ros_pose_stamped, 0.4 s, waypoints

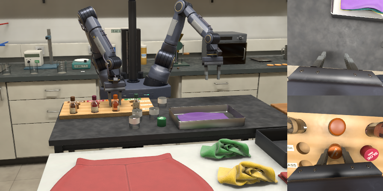R 396 -149 42, 5 0 -100, 13 -99 0, 43. L 355 422 156, 17 0 -99, -1 -100 0, 59. Base. Camera 2005 -223 550, -95 14 -28, 15 99 -1
right_pose: {position: {x: 0.3965, y: -0.1493, z: 0.0425}, orientation: {x: -0.998, y: -0.064, z: -0.025, w: 0.000}}
right_gripper: {position: 0.0426}
left_pose: {position: {x: 0.3555, y: 0.4218, z: 0.1564}, orientation: {x: 0.996, y: -0.007, z: 0.086, w: 0.000}}
left_gripper: {position: 0.0595}
base: {forward: 0.0000, left: 0.0000, turn_left: 0.000}

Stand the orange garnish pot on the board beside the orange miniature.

right_pose: {position: {x: 0.3964, y: -0.1495, z: 0.0417}, orientation: {x: -0.998, y: -0.064, z: -0.025, w: 0.000}}
right_gripper: {position: 0.0608}
left_pose: {position: {x: 0.3554, y: 0.4217, z: 0.1564}, orientation: {x: 0.996, y: -0.007, z: 0.087, w: 0.000}}
